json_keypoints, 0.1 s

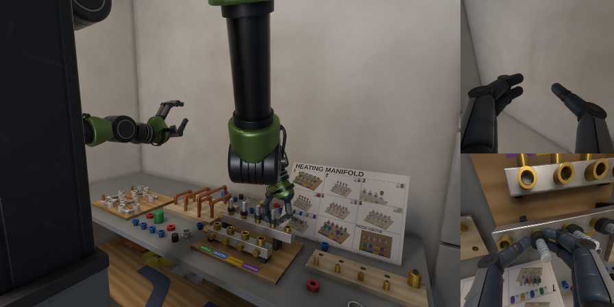R 544 -69 114, 1 19 -98, 4 98 19, 17, tips 0 -16 144, 12 17 146, -12 19 146. L 394 222 479, 88 0 47, 47 0 -88, 44, tips 0 31 145, 12 -30 147, -12 -30 147. Base. Camera -195 -395 481, 81 56 -17, 57 -82 0
{"right": {"points": [543.3, -91.7, 231.6, 543.6, -87.6, 110.2, 545.2, -51.2, 117.1], "thumb": [0.0, -16.2, 143.6], "index": [11.5, 17.3, 145.9], "middle": [-11.5, 18.6, 146.4]}, "left": {"points": [287.9, 222.3, 423.2, 409.1, 222.3, 450.7, 379.1, 222.3, 507.6], "thumb": [0.0, 31.5, 145.4], "index": [11.5, -30.0, 146.7], "middle": [-11.5, -30.0, 146.7]}, "base": [0.0, 0.0, 0.000]}

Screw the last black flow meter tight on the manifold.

{"right": {"points": [538.8, -90.8, 233.0, 541.8, -80.0, 113.0, 547.7, -58.8, 117.1], "thumb": [0.0, 13.0, 127.7], "index": [11.5, -5.9, 135.5], "middle": [-11.5, -7.8, 134.4]}, "left": {"points": [288.0, 222.1, 423.2, 409.2, 222.1, 450.6, 379.1, 222.1, 507.7], "thumb": [0.0, 31.7, 145.4], "index": [11.5, -30.3, 146.8], "middle": [-11.5, -30.3, 146.8]}}
